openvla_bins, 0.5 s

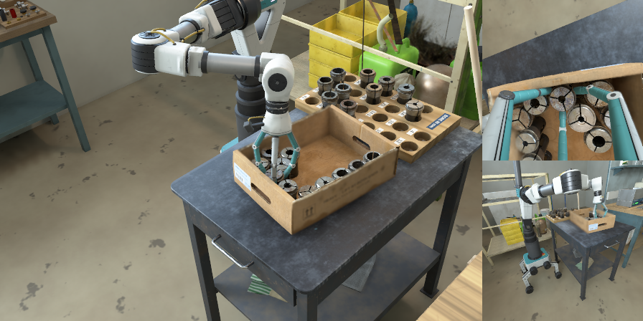R 93 46 1389, 0 87 50, 12 -49 86, 48, tips 0 -32 199, 27 16 199, -24 14 198. Base. Camera 1771, -8 -78 -62

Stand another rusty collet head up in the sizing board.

124 89 97 128 128 128 49 128 129 127 127 127 127 128 128 128 128 128 128
